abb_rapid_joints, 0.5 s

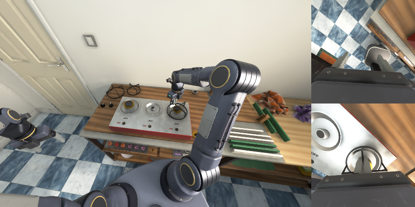R joints 0 26 -11 94 -18 58 -20, 476 -307 983, 0 0 -100, 33 -94 0, 4. L joints 2 11 -24 100 -15 62 -9, 384 409 1024, 0 0 -100, 18 -98 0, 88. Torso joints 534. Base. Head -18 49. Camera 47 -25 1545, 62 -21 -75, -32 -95 0
T_ROB_R: MoveAbsJ [-0.2,25.9,-11.0,93.9,-17.6,58.3,-19.7], vmax, fine, tool0;
T_ROB_R: g_MoveTo 4.5;
T_ROB_L: MoveAbsJ [2.3,10.9,-24.4,100.2,-15.1,61.9,-9.3], vmax, fine, tool0;
T_ROB_L: g_MoveTo 88.3;
Set_torso [533.7];
Set_base [0.0,0.0,0.0];
Set_head [-18.4,48.8];

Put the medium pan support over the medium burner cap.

T_ROB_R: MoveAbsJ [0.1,27.0,-11.1,94.3,-17.7,56.9,-19.6], vmax, fine, tool0;
T_ROB_R: g_MoveTo 38.4;
Set_base [-0.1,0.1,0.0];
Set_head [-18.3,48.8];
